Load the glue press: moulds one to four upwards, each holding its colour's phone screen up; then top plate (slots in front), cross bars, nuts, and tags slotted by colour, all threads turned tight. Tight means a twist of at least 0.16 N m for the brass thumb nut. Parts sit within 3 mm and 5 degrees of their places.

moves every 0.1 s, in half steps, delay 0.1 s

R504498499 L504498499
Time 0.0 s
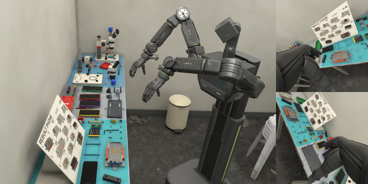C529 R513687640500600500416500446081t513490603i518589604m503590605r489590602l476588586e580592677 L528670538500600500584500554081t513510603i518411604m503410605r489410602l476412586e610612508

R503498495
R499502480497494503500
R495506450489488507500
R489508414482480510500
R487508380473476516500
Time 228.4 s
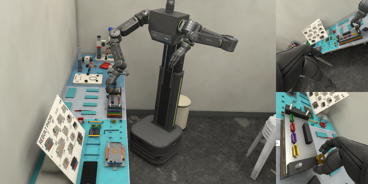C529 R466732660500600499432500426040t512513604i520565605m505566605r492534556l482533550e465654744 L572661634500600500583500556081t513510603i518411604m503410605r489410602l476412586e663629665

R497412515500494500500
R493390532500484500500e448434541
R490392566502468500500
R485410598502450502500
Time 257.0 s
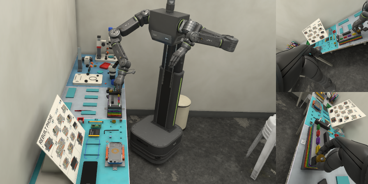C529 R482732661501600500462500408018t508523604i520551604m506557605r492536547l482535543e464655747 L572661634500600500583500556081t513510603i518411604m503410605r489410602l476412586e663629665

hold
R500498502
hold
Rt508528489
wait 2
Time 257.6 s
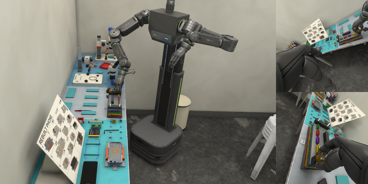C529 R482732661500600500461500408018t510523604i521551605m504556605r492536547l482535543e464655747 L572661634500600500583500556081t513510603i518411604m503410605r489410602l476412586e663629665

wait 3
Rt506521493i498493497m501488495
Rt502506499i499498500m500496499
Rt500499500i500501500m499500500
Rt500499500i500501500m499501500
Rt501499500i500502500m500502500
Rt501499500i500503500m500503500
Rt502494500i500508500m500506500r500500501l500500501
Rt502495499m501504499r500499503l501498502
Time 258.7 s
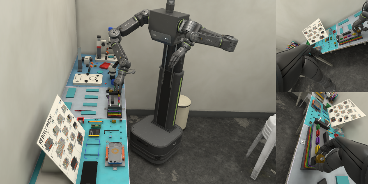C529 R482732661500600500462500408025t510519605i521555605m504560606r492536547l481535543e464655746 L572661634500600500583500556081t513510603i518411604m503410605r489410602l476412586e663629665

Rt502498499i499505500m501501499l501498505
Rt501501500m501499500r500498505l500499503
Rr500500503l500500502
Rr500500503l500500501
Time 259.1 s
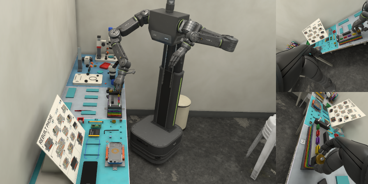C529 R482732661500600500462500408033t512516604i520561605m505562605r492535550l482533547e464655746 L572661634500600500583500556081t513510603i518411604m503410605r489410602l476412586e663629665

Rt501500500r500500503l500500501
Rr500500502l500500501
Rr500500502l500500501
Rr500499501l501499502
R498500502500494500500t500503500i500498500m500497500
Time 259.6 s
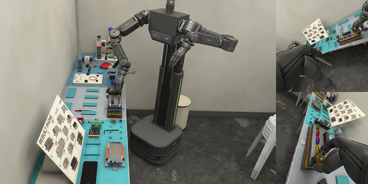C529 R482732661500600500462500408032t513517604i520561605m505562605r492534555l482533548e464655746 L572661634500600500583500556081t513510603i518411604m503410605r489410602l476412586e663629665

R496500493500474500500t500505499i500499500m500497499
R502498483500450500500t501514497i499494499m500493498r500500498l500501499
R527498475498434500500t500503499i500499500m500498499r499500500l500500501
R547496479498428500500t501513498i500497500m500496499r500501499l500500499e507456457
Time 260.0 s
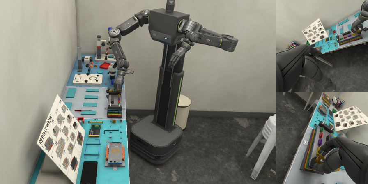C529 R482732660500600501475501403028t513518604i520559605m505558604r492534555l482533549e464653746 L572661634500600500583500556081t513510603i518411604m503410605r489410602l476412586e663629665

R535498519498428500500t501521495i500495499m500494498r500500498l500500498e488442476
R511498557502430498500i499493499l501500498e474424494
R487500560502446498500t499491502i500504501m500505502r500500502l500500502e482420484
R470496531500462500500r500500502l500500502e500438471
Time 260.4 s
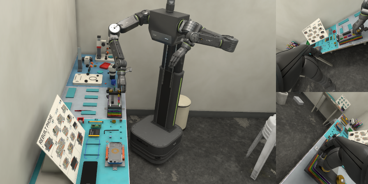C529 R487732663500600501523501403004t514535600i519552604m505551602r492534553l483533548e462645741 L572661633500600500583500556081t513510603i518411604m503410605r489410602l476412586e663629665

R468496503498474500500i501506501e507474478
R473494490498478500500r500500501e501520506
R473496488500478500500e496550528
R469500491500474500500
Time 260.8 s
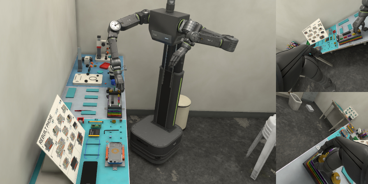C529 R483732664499600500538500408027t512520604i520559605m505561606r492534555l482533550e462638739 L572661634500600500583500556081t513510603i518411604m503410605r489410602l476412586e663629665

R449500491500460500500m500498499
R436498488500446500500
R473500473500434498500i499497500
R531500456500430498500i499494499
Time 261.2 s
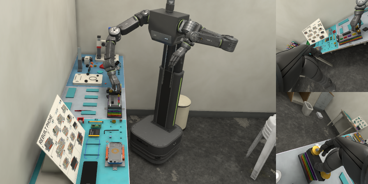C529 R473732661499600501562501421028t512520604i520562606m505559605r492534556l482533550e464650742 L572660634500600500583500556081t513510603i518411604m503410605r489410602l476412586e663629665

R555500461498448500500
R540498479i500499500
Ri500501500
hold
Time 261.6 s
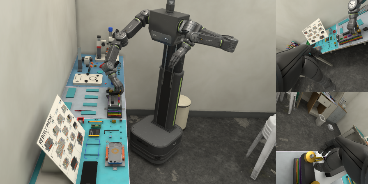C529 R480732654500600500581500441027t512520604i520558605m505559605r492534556l482533550e478655730 L572661633500600500583500556081t513510603i518411604m503410605r489410602l476412586e663630665

R497498505500500500500
hold
R502498502
hold
